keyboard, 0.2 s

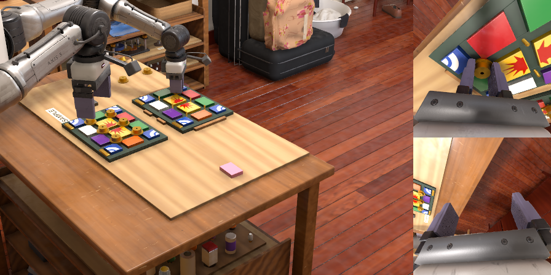R -246 633 1281, 0 100 0, -19 0 -98, 94. L -106 941 2012, 0 100 0, -13 0 -99, 26. Base. Camera 991, 0 49 87, 100 1 0

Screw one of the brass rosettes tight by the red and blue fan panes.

L> e25 x9
